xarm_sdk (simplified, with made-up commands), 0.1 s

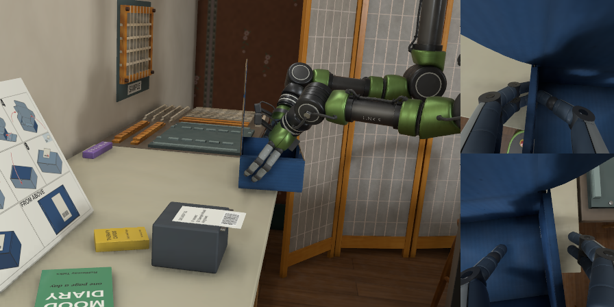R 481 -125 834, 37 -1 -93, 7 -100 4, 97, tips 0 -58 146, 12 57 147, -12 56 147. L 491 82 839, 56 11 -82, 11 -99 -6, 3, tips 0 6 138, 12 -14 144, -12 -14 144. Base. Camera 377 1385 1209, 13 -96 -24, -99 -14 6
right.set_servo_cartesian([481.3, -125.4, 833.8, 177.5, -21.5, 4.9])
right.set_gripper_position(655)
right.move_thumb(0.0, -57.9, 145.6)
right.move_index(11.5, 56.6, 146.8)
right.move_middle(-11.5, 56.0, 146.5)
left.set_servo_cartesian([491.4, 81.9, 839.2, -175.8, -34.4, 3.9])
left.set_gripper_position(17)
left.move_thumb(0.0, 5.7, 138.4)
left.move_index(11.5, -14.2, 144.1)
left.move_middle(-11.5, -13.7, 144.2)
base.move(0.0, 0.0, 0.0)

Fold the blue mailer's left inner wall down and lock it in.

right.set_servo_cartesian([482.0, -125.4, 883.3, 176.9, -21.5, 5.3])
right.set_gripper_position(513)
right.move_thumb(0.0, -45.9, 145.6)
right.move_index(11.5, 44.6, 146.8)
right.move_middle(-11.5, 44.0, 146.5)
left.set_servo_cartesian([491.9, 80.7, 834.3, -176.1, -34.0, 3.9])
left.set_gripper_position(0)
left.move_thumb(0.0, -11.0, 129.4)
left.move_index(11.5, 4.5, 136.3)
left.move_middle(-11.5, 4.9, 136.2)
